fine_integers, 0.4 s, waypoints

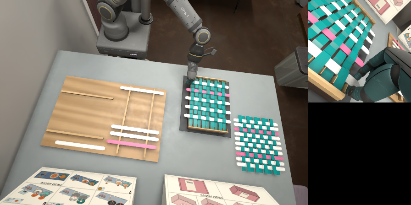R 354 424 37, 0 0 -100, 99 -13 0, 6, tips 13 26 104, 13 52 105, 5 37 61. Base. Camera 717 257 690, -33 1 -94, -10 99 5
35395,42390,3713,23563,20762,-31,576,1253,2604,10417,1313,5194,10486,509,3688,6105,0,0,0

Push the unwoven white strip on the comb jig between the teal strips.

35402,42730,3676,23570,20776,-3,408,1277,2755,10359,1315,5129,10465,504,3662,6128,3,6,0
